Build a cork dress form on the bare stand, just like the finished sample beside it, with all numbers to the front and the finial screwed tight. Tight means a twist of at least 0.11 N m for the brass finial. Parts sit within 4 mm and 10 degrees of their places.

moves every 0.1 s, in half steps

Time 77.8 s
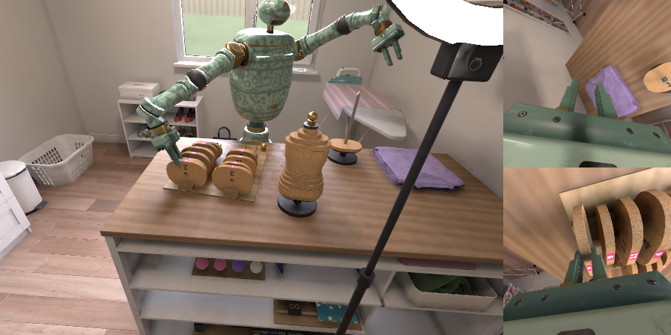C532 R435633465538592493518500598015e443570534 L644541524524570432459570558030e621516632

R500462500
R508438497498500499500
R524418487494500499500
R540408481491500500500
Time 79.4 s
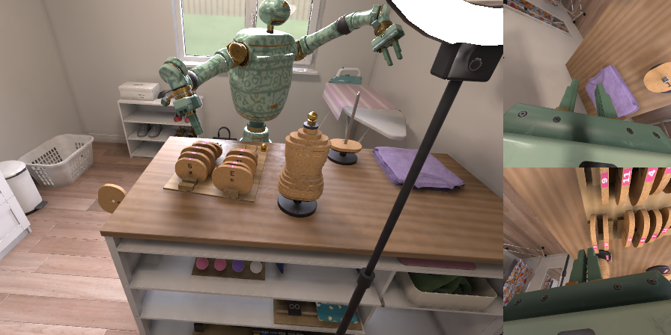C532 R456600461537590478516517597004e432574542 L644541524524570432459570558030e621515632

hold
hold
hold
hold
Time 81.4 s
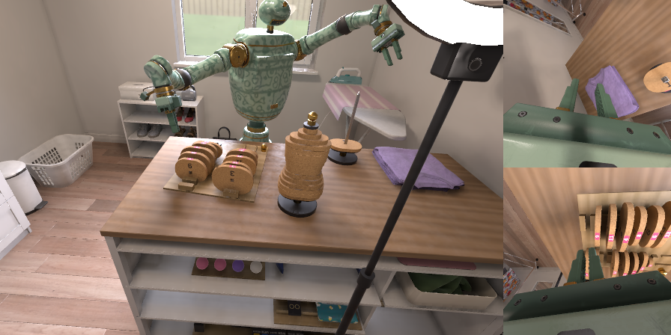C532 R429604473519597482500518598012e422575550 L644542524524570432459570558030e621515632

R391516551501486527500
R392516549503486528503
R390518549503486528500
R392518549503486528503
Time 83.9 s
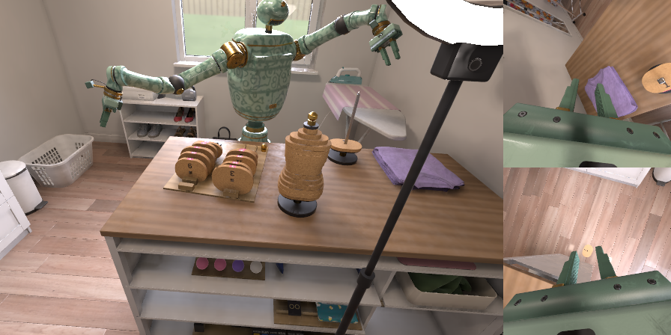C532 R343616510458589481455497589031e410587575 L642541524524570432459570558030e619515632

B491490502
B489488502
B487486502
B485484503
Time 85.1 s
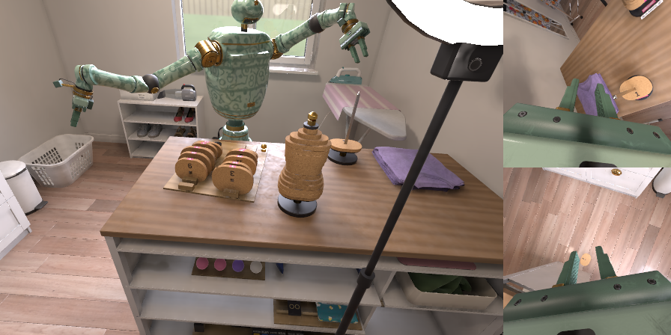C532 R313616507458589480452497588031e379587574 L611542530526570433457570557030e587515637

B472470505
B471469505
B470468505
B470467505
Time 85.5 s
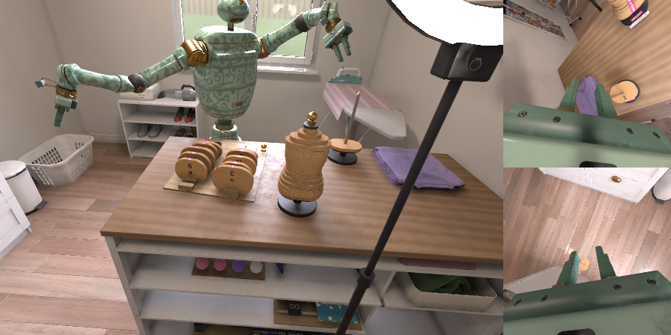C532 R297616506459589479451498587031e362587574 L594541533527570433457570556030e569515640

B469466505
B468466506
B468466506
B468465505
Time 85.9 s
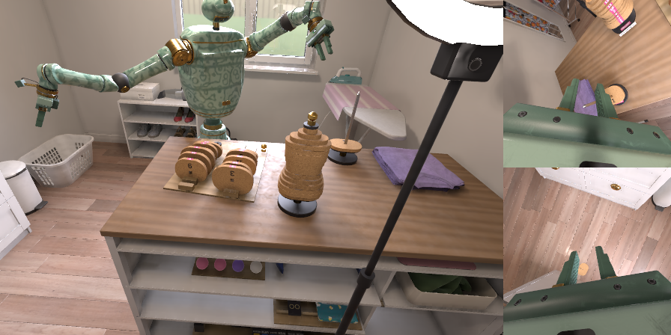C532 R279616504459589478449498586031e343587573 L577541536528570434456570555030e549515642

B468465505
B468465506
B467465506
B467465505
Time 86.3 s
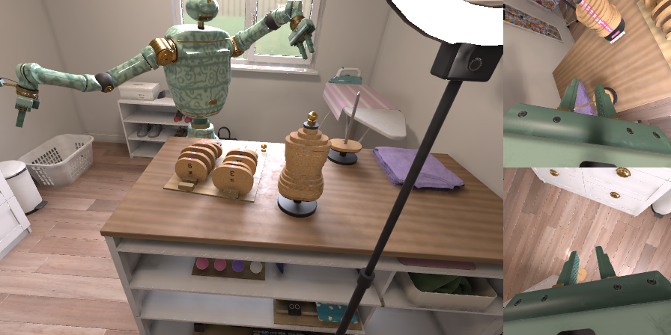C532 R261616501459589478448497585031e324587571 L558541538529570434455570555030e529515644

B468466505
B469466506
B469466506
B470468505
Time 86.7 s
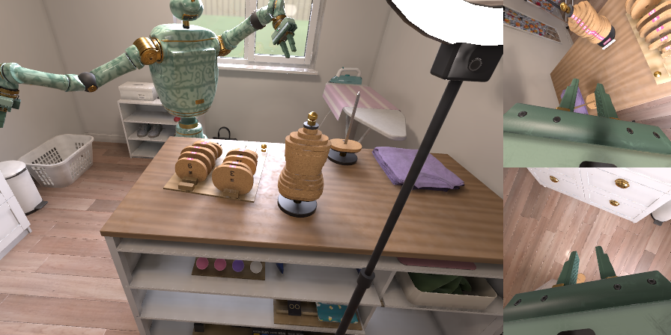C532 R244616498460589477446497584031e306587570 L540541540530570435454570554030e509515646

B471469505
B471469505
B472470505
B474472504
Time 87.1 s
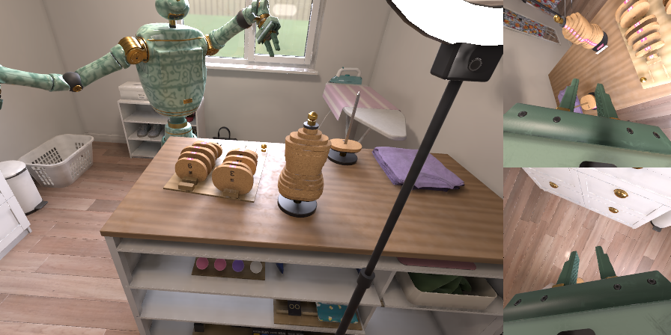C532 R229616496460589477445498584031e289587568 L524541542531570435453570553030e491515647

B475473504
B476474504
B477475504
B479477504
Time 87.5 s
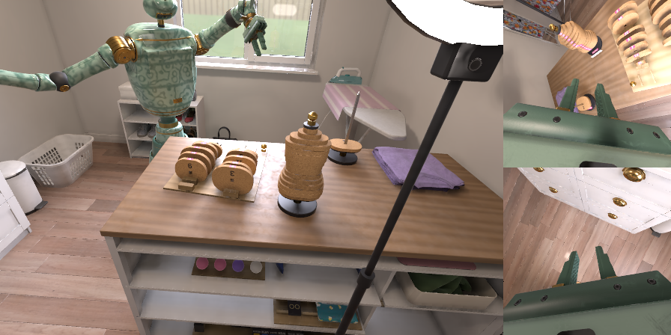C532 R216616494461589476444498583031e275587566 L510541543532570436453570553030e476515648

B480479503
B482481503
B484482503
B485484503
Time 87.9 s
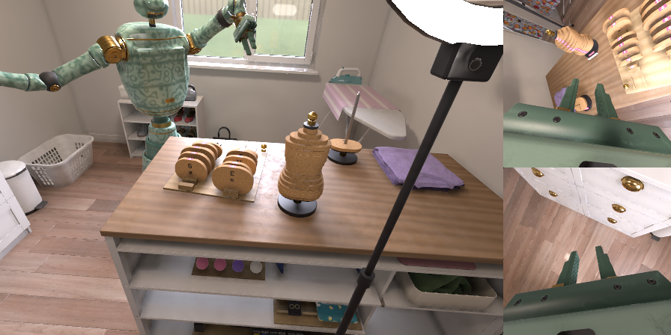C532 R206616492461589476443498582031e264587565 L500541544532570436452570552030e465515648

B487487502
B489488502
B491490501
B493492501
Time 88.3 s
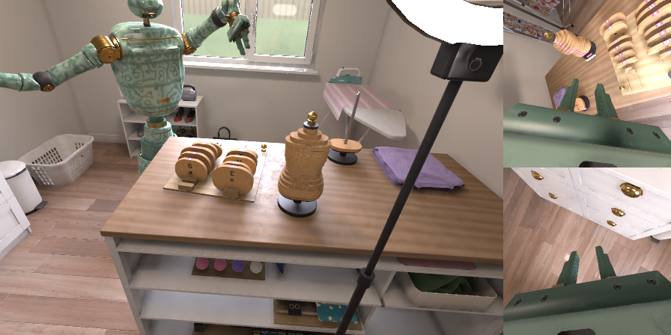C532 R200616491461589476443498582031e258587564 L494541544533570436452570552030e458515648

B495495501
B497497501
B499498500
B500496501
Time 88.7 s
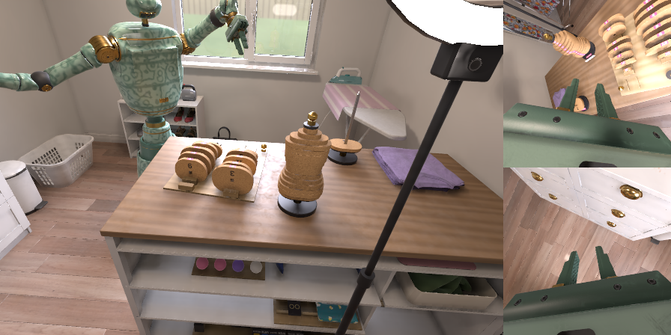C532 R199616490461589475443498582031e256587564 L493541545533570436452570552030e456515648

B501491503
B503485505
B504478507
B505472508
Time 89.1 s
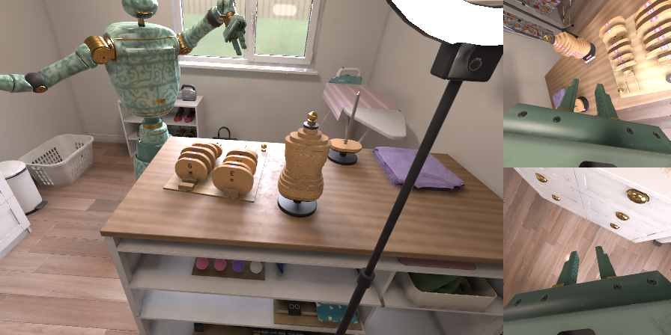C532 R198616481461589475442498581031e253587557 L491541541534570437451570551030e452515645

B505466510
B506461512
B507457514
B508452515
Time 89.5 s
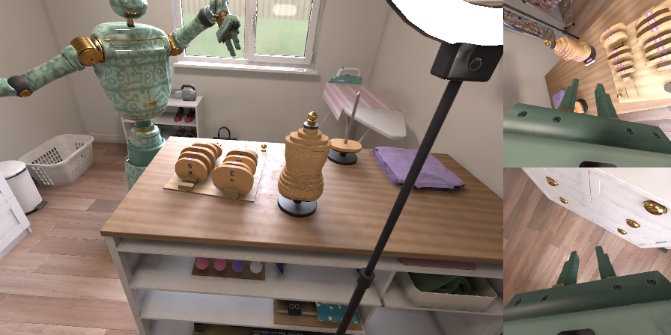C532 R194616462462589473439498579031e247587541 L485541532536570438449570549030e443515635

B509449515
B510447516
B509447516
B509445517
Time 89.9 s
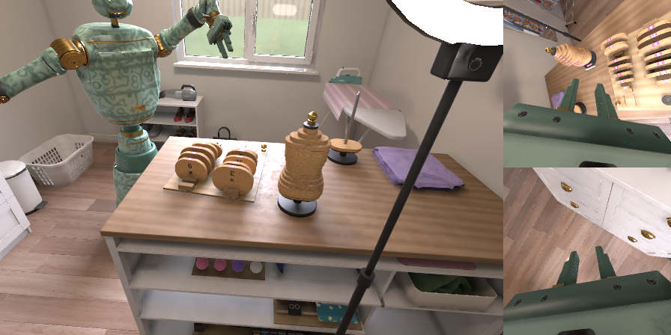C532 R191616435463589472435497576031e241587517 L478542519539570440447570547030e432515620

B510445517
B509446517
B509449516
B508451515
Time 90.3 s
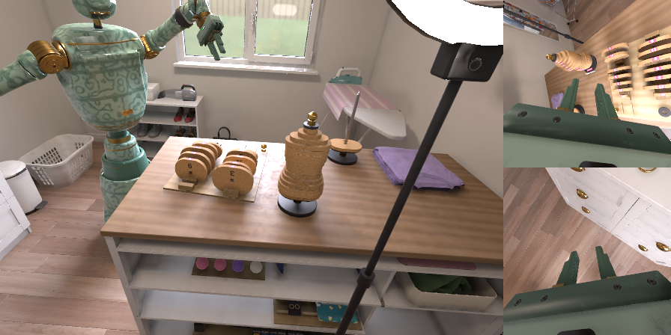C532 R189616409465589470431497573031e235587493 L472541506542570442444570544030e420515605

B508455514
B507459513
B506464511
B505469509
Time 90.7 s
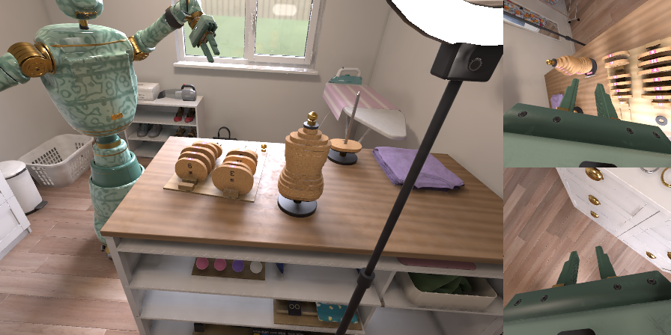C532 R189616389466589469429497570031e231587473 L468541497544570443443570542030e412515593

B504475507
B503481505
B502488504
hold
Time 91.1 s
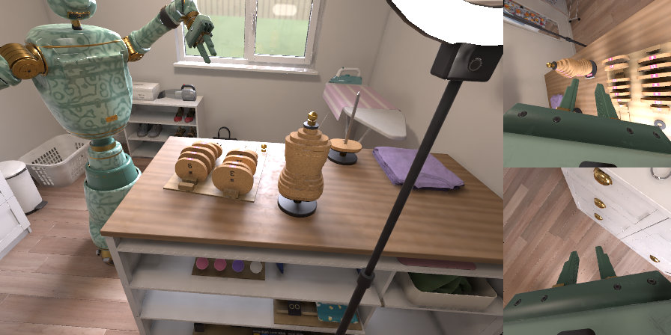C532 R189616380467589468428497569031e229587464 L466541492545570444442570541030e409515587

hold
hold
hold
hold
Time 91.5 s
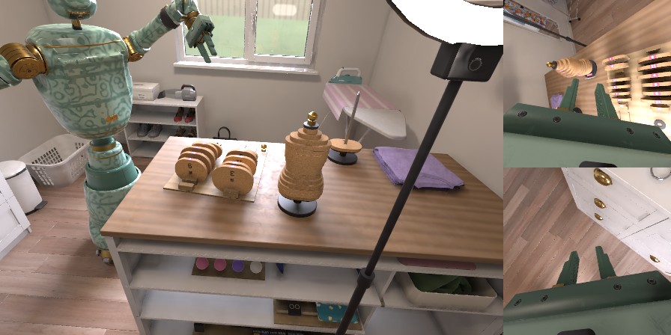C532 R189616381467589468428498569031e229587464 L466541493545570444442570541030e408515587

hold
hold
hold
R503500499
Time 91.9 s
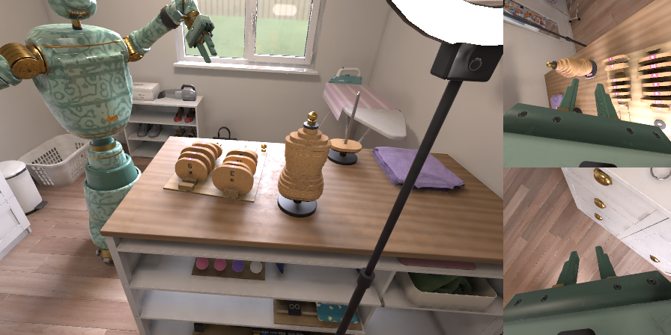C532 R189616381467589468428498569031e229587464 L466541493545570444442570541030e408515587

R507502494499496502500
R516502490498492504500
R526504486498488505500
R538508480495482506500
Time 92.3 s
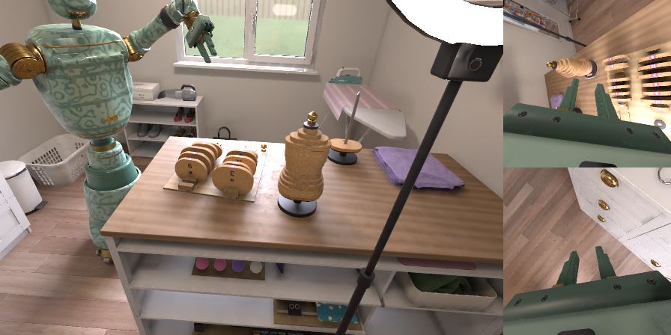C532 R193617378466587465423496564031e230589465 L466541493545570444442570541030e409515587

R551512475494476508500
R569514470494472508500
R587520467494468508500
R607526468494460508500
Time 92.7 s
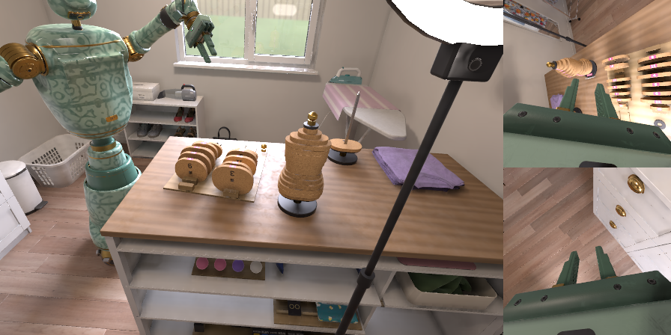C532 R209621372469583454412493546031e231593467 L466541493545570444442570541030e408515587

R631532472492454507500e517534512
R658538478489448504500e519540515
R686544488489442499500e520542518
R712546509490436498500e522542519
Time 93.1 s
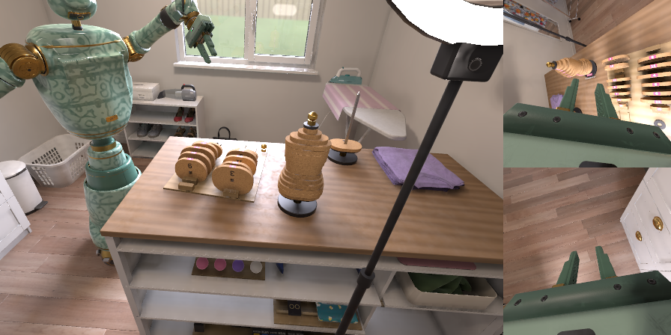C532 R244630368487579440401491509031e235601470 L466542493545570444442570541030e409516587

R741546531490430493500e528544521
R759542559489428486500e531544523
R770534588489428480500e536544523
R774526617492428474500e542544519
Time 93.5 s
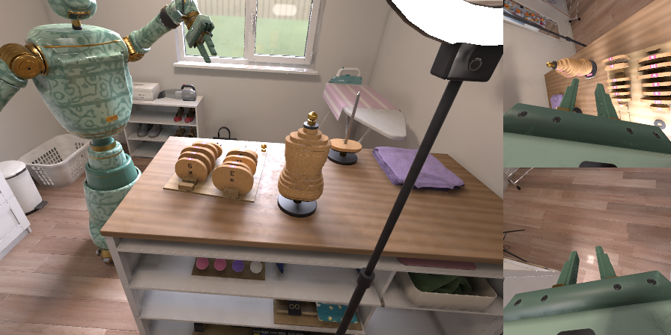C532 R299638383527573437408499460031e241610474 L466541493545570444442570541030e408515587

R764516634498434471500e550542512
R744510640503444470500e560536503
R715506631506456477500
R694506620510464483500
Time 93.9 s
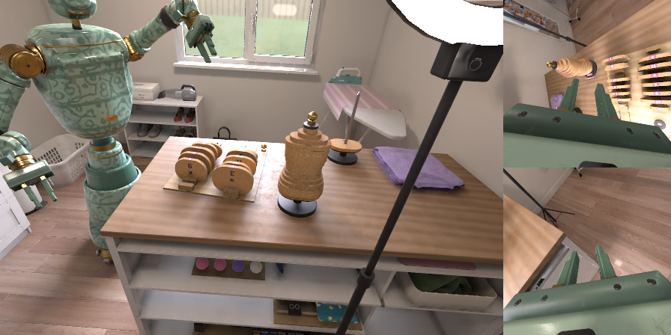C532 R349641411559567455430515430031e255618475 L466541493545570444442570541030e408515587

R672508605511472490500e583512468
R654508597509478495500e584502461
R639504595504484500500e585494464
R625498597500488500500e584490470
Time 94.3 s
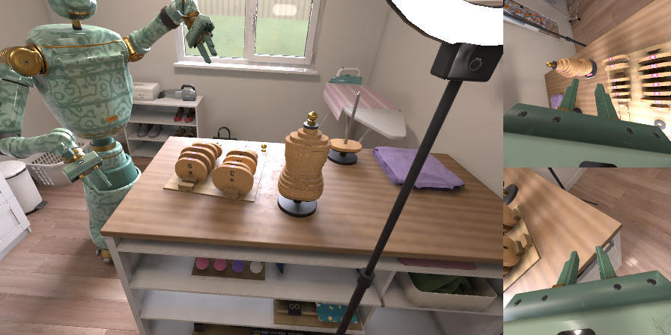C532 R381642432567567467441520422031e273620469 L466541493545570444442570541030e408515587

R613492600496490500500e580486475
R599490600493492497500e576484478
R588484600490494493500e573480480
R579480598488494492500e569478483
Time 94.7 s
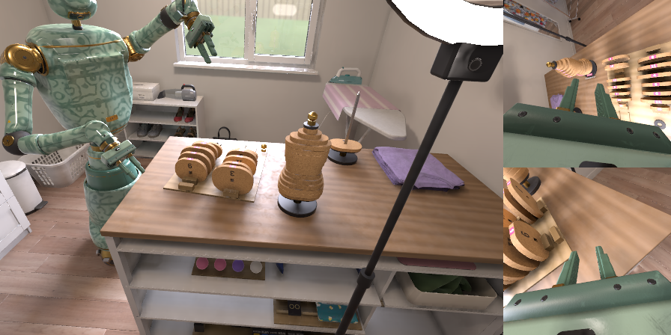C532 R402639454570563466446516417031e290617465 L466542493545570444442570541030e408515587

R567476594485494489500e567474484
R559476588484494486500e562472484
R549476584484492482500e559468485
R541476578482492481500e554466487
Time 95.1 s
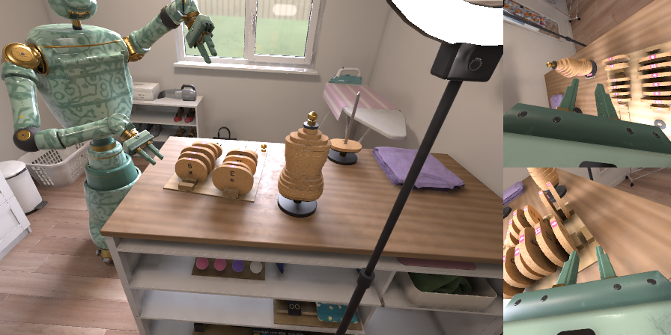C532 R414634472578550463452511413031e304611462 L466541493545570444442570541030e408515587

R533476572482490481500e550466488
R525478566485488480500e545466488
R519480559485486480500e543464489
R513482552487486481500e537464491
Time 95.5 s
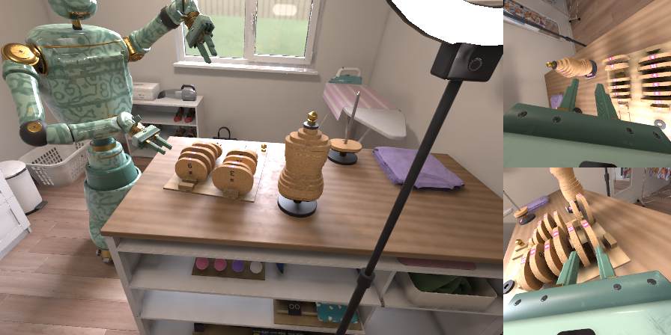C532 R419630486588533465461507408031e314604460 L466541493545570444442570541030e408515587

R509484548487486481500e535464492
R505486542489486482500e532466493
R502490534490486484500e527470493
R500492529491486487500e523472493
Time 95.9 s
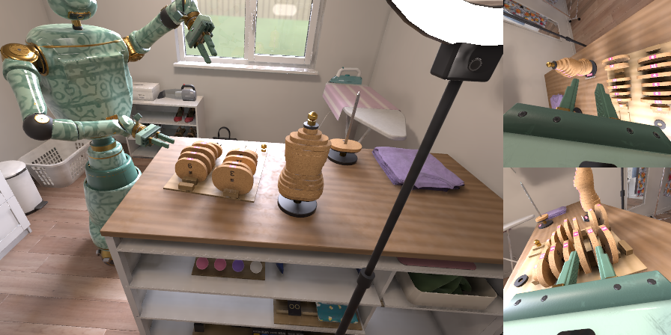C532 R420627494594519472471504404031e321597458 L466542493545570444442570541030e409515587

R500492524492488490500e520474496
R498494519493488490500e517476497
R497496516495490491500e513480495
R497498512496492494500e511484496
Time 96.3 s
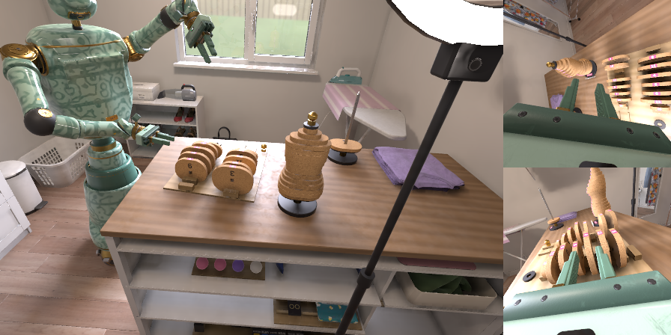C532 R420626498597511479479501402031e324592457 L466542493545570444442570541030e409516587

R497498507495494496500e507488499
R498498505497496497500e504492500
Re503496499
hold
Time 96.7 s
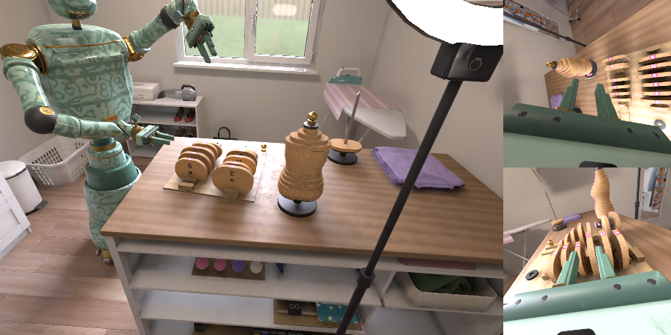C532 R419626499598509482482500402031e326590457 L466542493545570444442570541030e409515587

hold
hold
R508522497
R516546494
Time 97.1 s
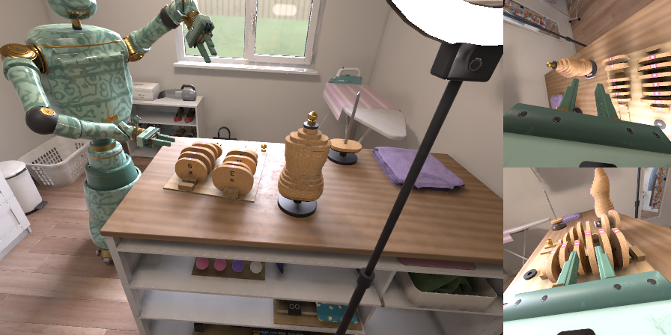C532 R421630499598509481481500402031e326591458 L466541493545570444442570541030e408515587

R521560492
R524560491500500500497
R530550492
R539536491
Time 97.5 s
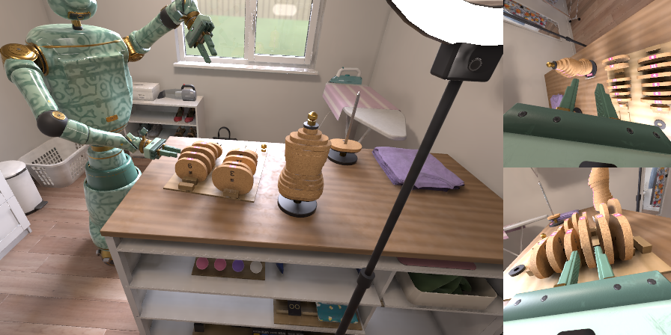C532 R427641497598508482481500402028e329596464 L466541493545570444442570541030e408515587

R544520491e529498529
R539508491e527492523
R524500496
hold
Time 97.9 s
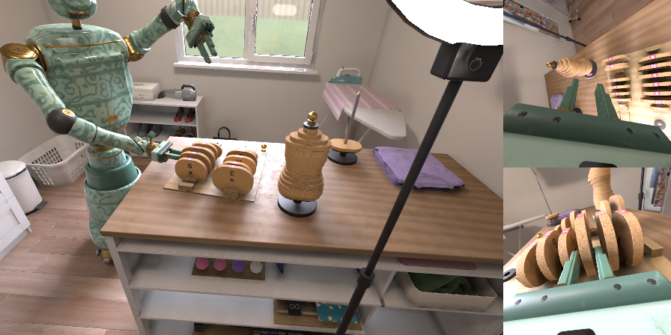C532 R434643496598509482482500402028e333596469 L466542493545570444442570541030e408515587

hold
hold
hold
R500500500498500499472
hold
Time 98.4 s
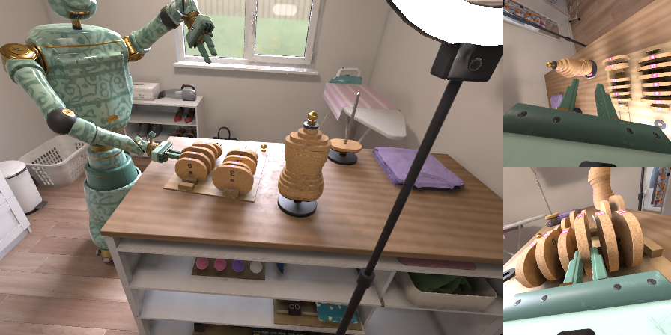C532 R434643495598508482482499402015e334596469 L466541493545570444442570541030e409515587

hold
hold
R498488499
R497468501
R490446502
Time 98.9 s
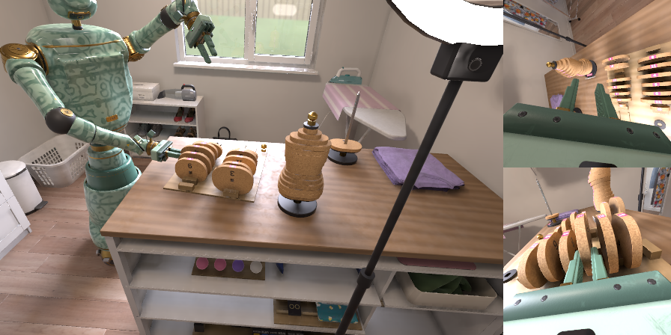C532 R433641495598509482482499402015e333594468 L466542493545570444442570541030e409515587

R473432505
R460428510504500506500e480460451
R453430516508500517500e482450452
R459440518512500527500
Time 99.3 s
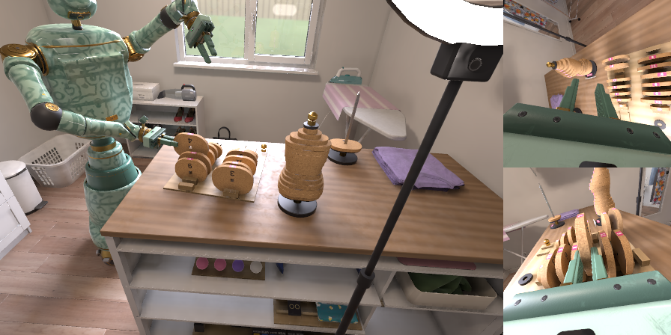C532 R426626497597516482481501402015e330586458 L466541493545570444442570541030e409515587

R470456517514502533500
R476468513513502534500
R476472509513502534500
R473474507515502535500
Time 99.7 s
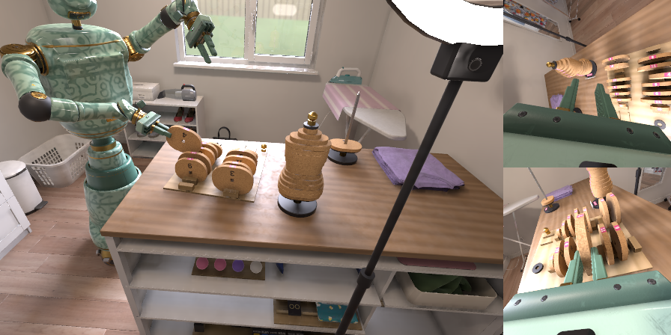C532 R420619500590541483479506402015e329576453 L466542493545570444442570541030e409515587

R468478503516504536500
R462482500516506536500
R460486497516506536500
R457488493515506535500
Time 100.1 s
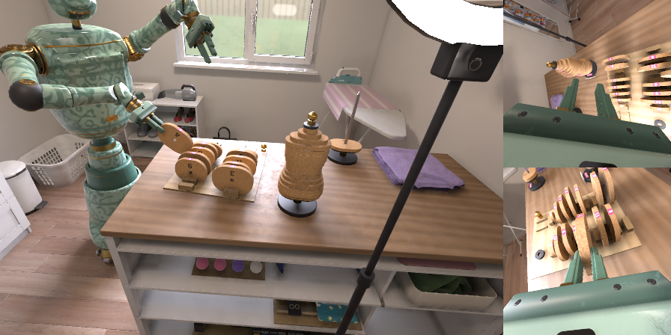C532 R413615500575564487474511404015e329565450 L466542493545570444442570541030e409515587

R452490489515508535500
R449492487517510534500
R446494484517510534500
R443498480517510534500
